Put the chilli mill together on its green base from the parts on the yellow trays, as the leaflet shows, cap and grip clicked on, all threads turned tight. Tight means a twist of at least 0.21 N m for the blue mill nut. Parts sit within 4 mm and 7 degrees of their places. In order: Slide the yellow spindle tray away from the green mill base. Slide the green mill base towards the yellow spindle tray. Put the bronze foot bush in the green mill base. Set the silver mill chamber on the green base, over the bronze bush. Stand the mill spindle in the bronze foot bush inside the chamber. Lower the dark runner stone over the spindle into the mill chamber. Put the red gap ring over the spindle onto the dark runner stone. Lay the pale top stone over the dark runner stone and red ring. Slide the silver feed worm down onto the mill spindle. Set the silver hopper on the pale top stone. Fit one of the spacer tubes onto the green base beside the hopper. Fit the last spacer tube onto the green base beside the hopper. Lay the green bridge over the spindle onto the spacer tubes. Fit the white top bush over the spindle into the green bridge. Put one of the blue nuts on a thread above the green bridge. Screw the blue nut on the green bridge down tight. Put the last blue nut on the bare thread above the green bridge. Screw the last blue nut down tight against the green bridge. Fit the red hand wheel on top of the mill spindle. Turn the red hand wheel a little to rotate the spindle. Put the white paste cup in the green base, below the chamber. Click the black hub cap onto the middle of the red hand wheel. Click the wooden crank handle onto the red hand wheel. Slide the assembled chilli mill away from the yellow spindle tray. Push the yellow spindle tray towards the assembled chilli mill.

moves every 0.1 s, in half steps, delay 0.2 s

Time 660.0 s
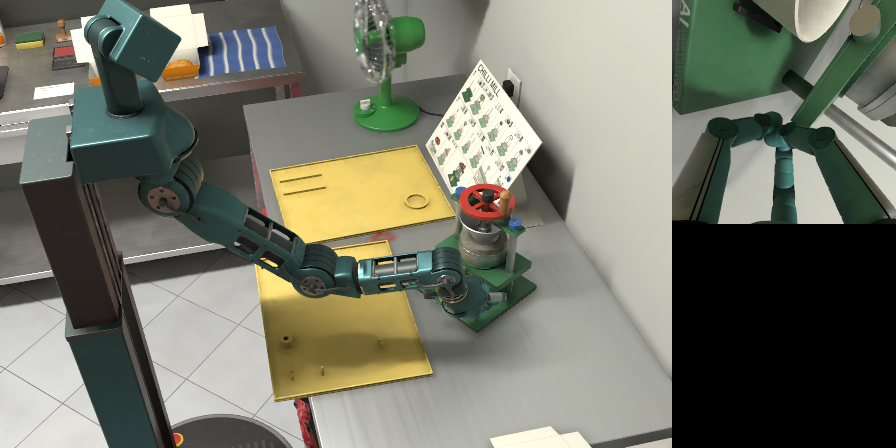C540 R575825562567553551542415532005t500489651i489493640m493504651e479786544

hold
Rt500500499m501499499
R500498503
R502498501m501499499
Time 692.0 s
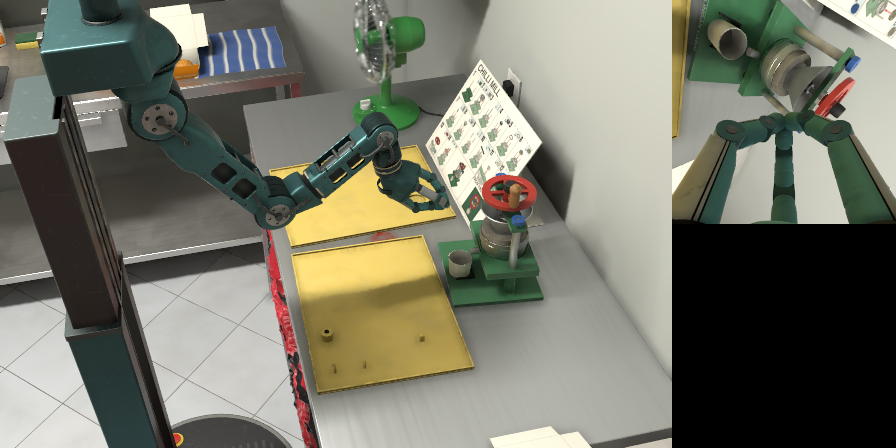C540 R551780592578562507561421506000t500493652i507504652m493504652e462756568

R573476479
R564486490
R554496500
R547502502
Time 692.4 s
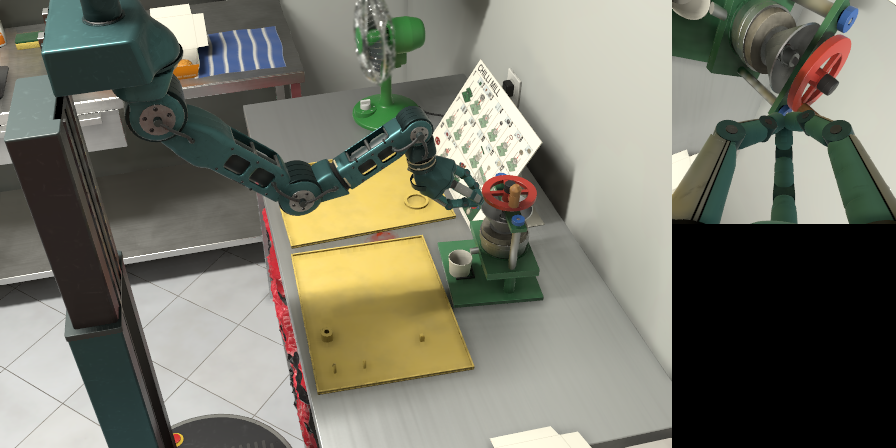C540 R568774586578562507562421506000t500493652i507504652m493504652e475746567

R529502503
hold
hold
hold
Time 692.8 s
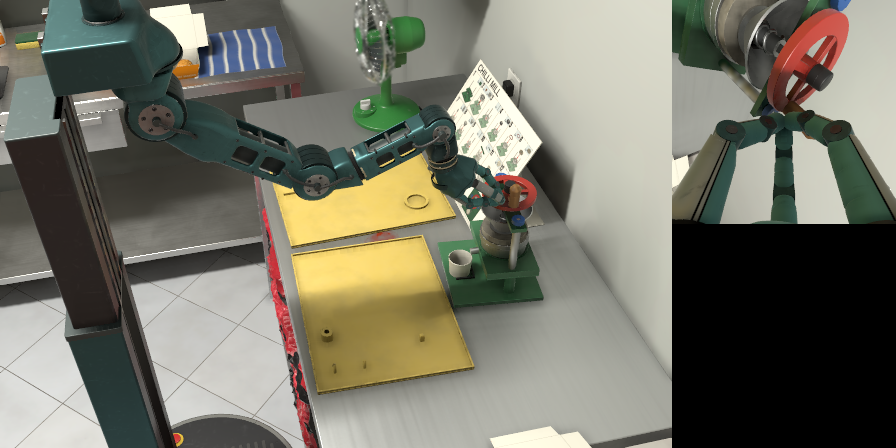C540 R576775587578562507562421506000t500493652i507504652m493504652e479740567

hold
hold
R502502501
hold
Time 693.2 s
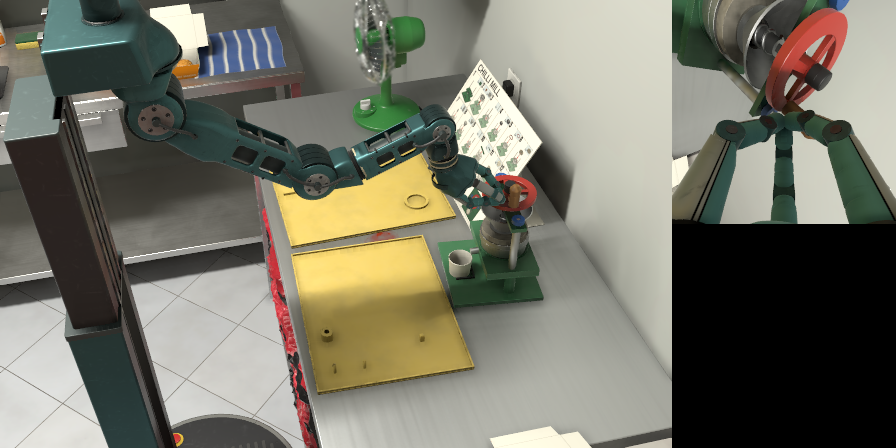C540 R575774587578562507561421506000t500493652i507504652m493504652e479740567

hold
hold
R507498501
R516500503
R517500501
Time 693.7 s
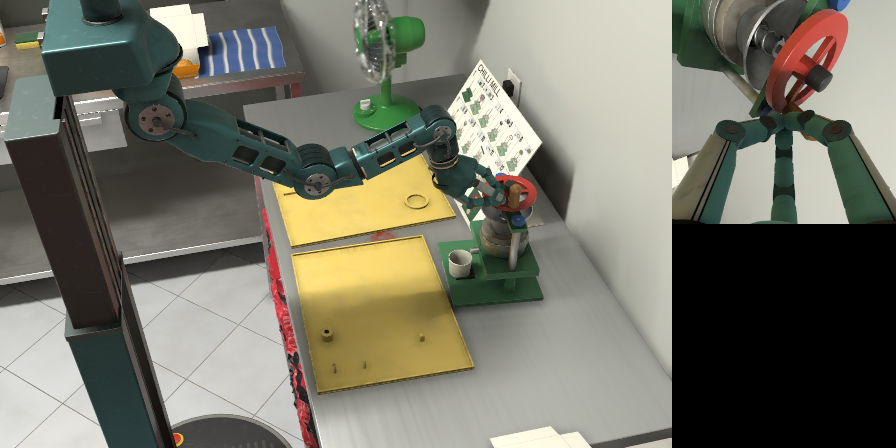C540 R576775587578562507561421506000t500493652i507504652m493504652e479739568

R514500501
R510498500
R507498501
R504500501
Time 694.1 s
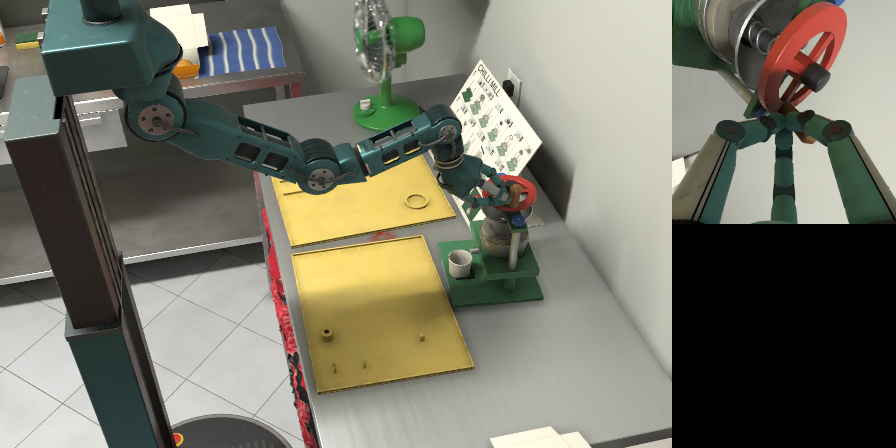C540 R579775587578562507562421506000t500493652i507504652m493504652e482736568

R504500501
R506500502
R507500501
hold
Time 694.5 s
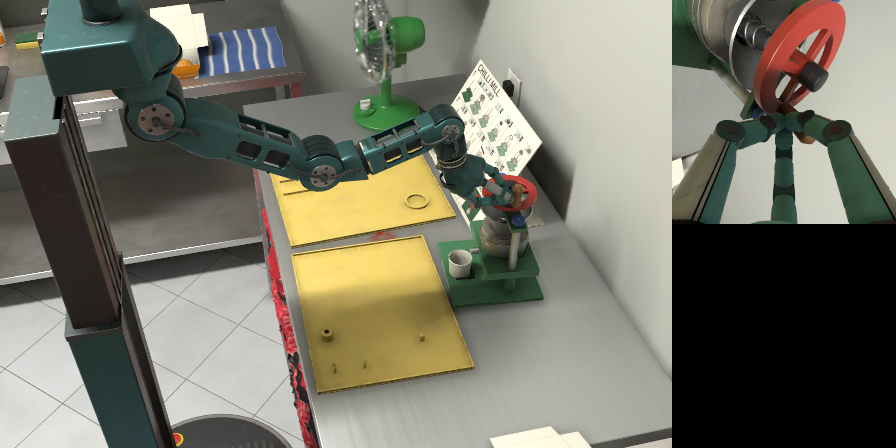C540 R580775587578562507561421506000t500493652i507504652m493504652e483735568

hold
R493500499
R486500499
R483500499
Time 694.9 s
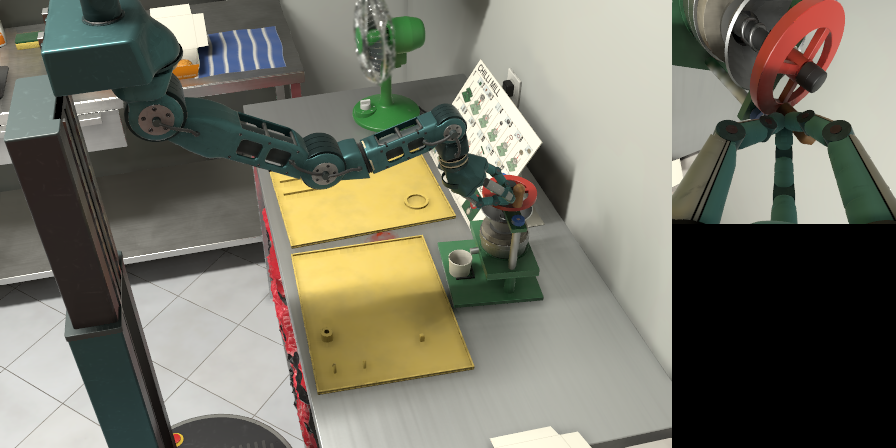C540 R581775587578562507561421506000t500493652i507504652m493504652e483735568

R483500499
hold
R496500499
hold
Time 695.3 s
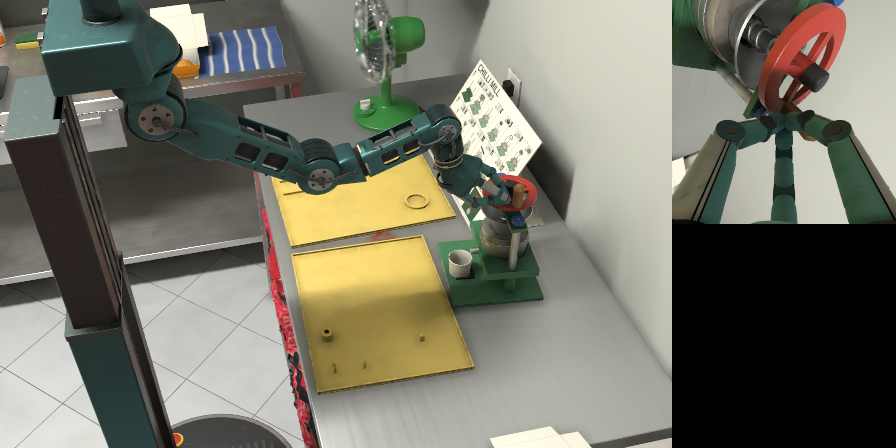C540 R577775587578562507561421506000t500493652i507504652m493504652e480738568

hold
R481498498501500496500
R457496496502500494500
R437496495502500491500
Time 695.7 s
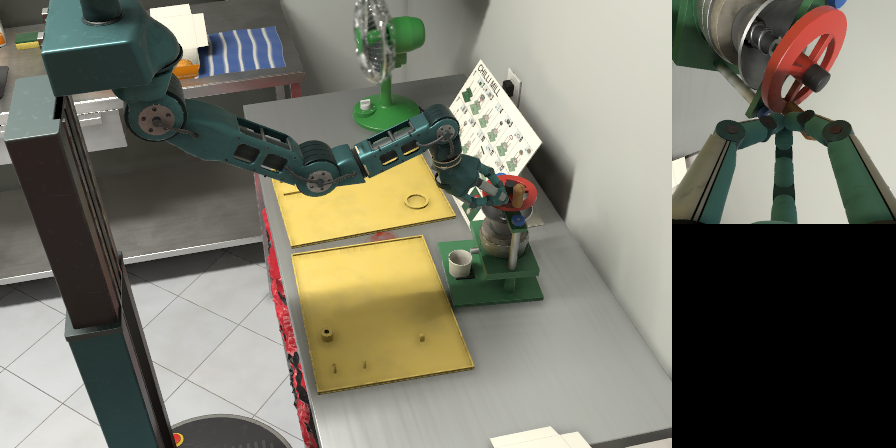C540 R576774587579561507561421506000t500493652i507504652m493504652e479740567

R430492495500500490500
R431496493499500492500t500493500i504502500m495503500
R434498493501500493500t500475502i519511502m479512502
R435502494501500493500t500466501i527516501m471517501
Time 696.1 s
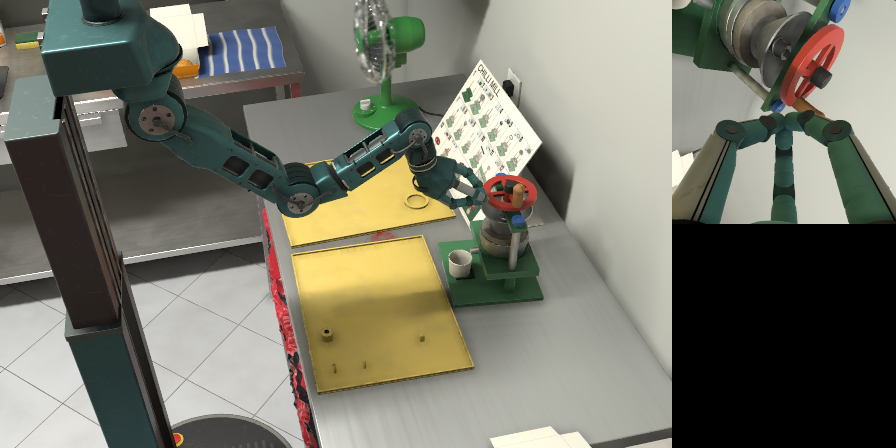C540 R563773586582556508556417505001t500492652i508504652m492504652e467753566

R437502495t500473500i526515500m473516500
R438502494501500496500t500484499
R438502494501500496500t500494499m493504499
R443502495499500494500
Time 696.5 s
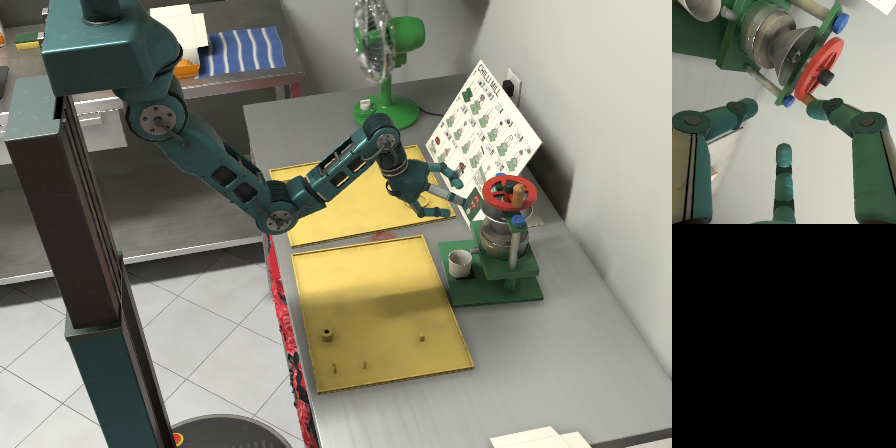C540 R550773585585553508553415505066t500458653i535520653m463521653e456761564

R451500497
R471500497500502497500
Rm501500500
Rt500501500
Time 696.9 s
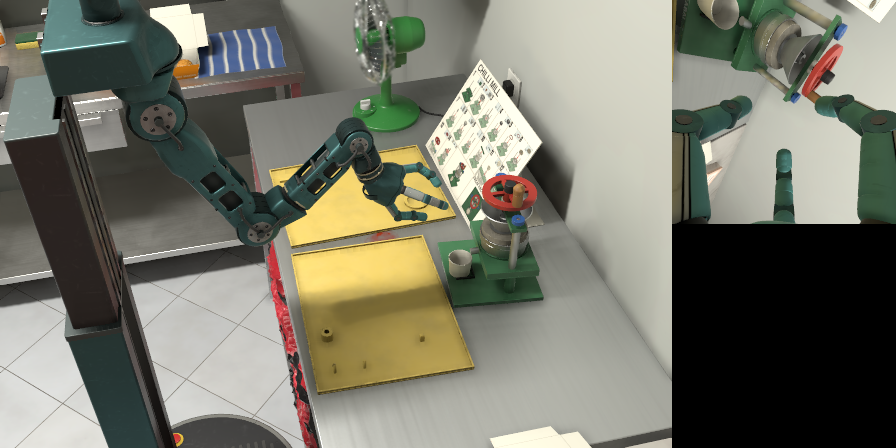C540 R540773584586550508550414505072t500456652i538522652m461522653e447766562

hold
hold
hold
hold
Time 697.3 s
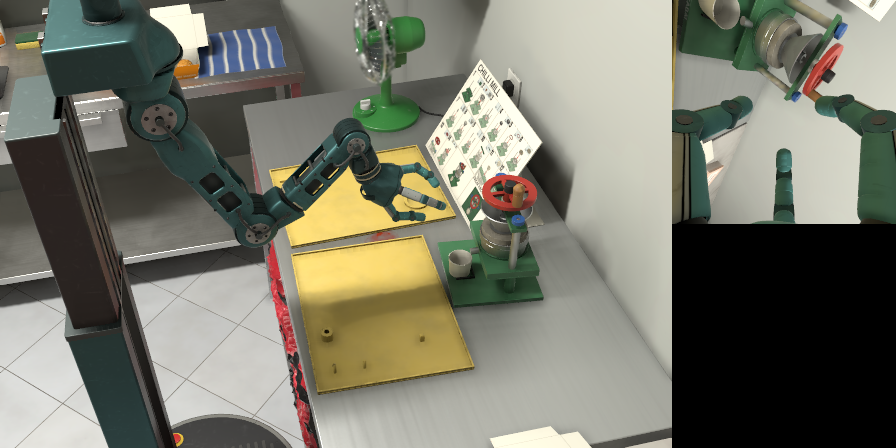C540 R540773584586550508550413505071t500456652i538522652m462522653e447766562

hold
hold
hold
hold
hold
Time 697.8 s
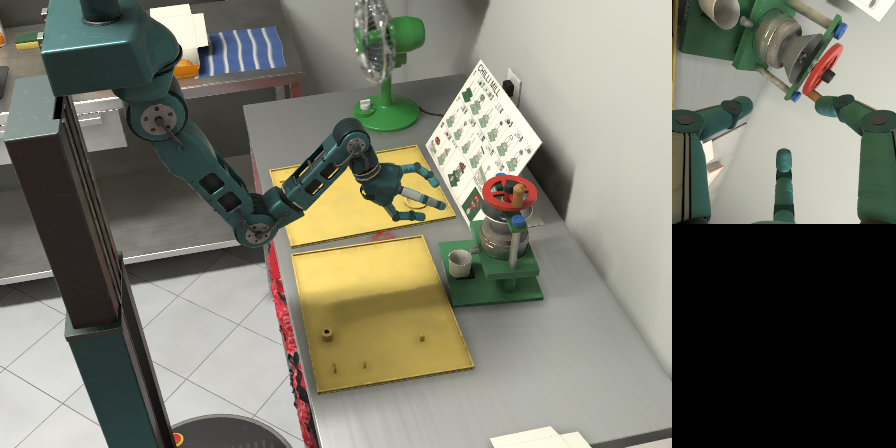C540 R540773584586550508550413505071t500456652i538522652m462522653e447766562

hold
hold
hold
hold
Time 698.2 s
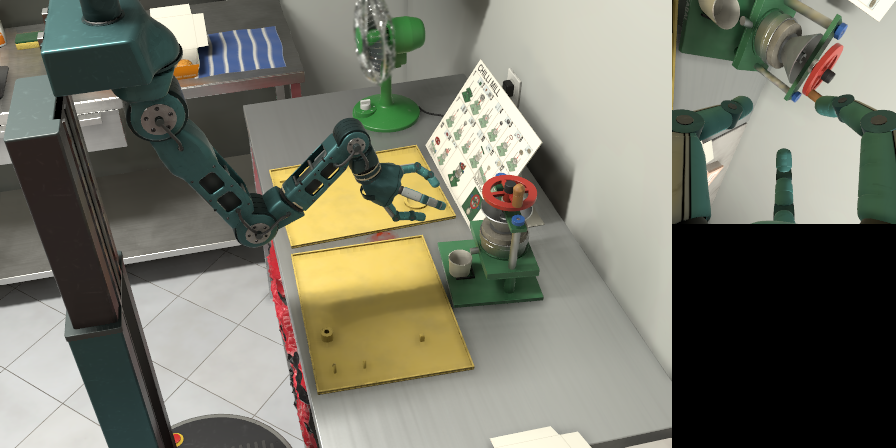C540 R540773584586550508550413505071t500456652i538522652m462522653e447766562

done
